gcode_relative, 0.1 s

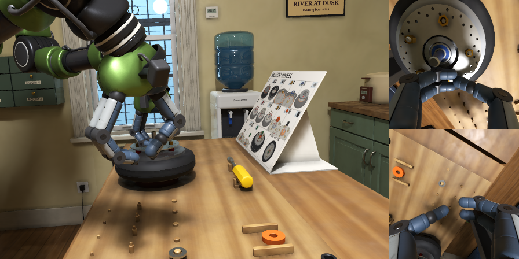R 445 -382 169, 0 0 -100, -85 -52 0, 16, tips 0 -17 130, 12 16 131, -12 16 131. L 449 -55 105, 0 0 -100, 88 -47 0, 0, tips 0 7 128, 12 -5 128, -12 -5 129. Base. Camera 486 -800 284, 7 98 -18, 100 -8 -4

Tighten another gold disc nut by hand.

T1 G91 G1 X0.0 Y0.0 Z0.0 A0.0 B0.0 C0.0 S16.5
T2 G91 G1 X-0.2 Y-0.4 Z0.6
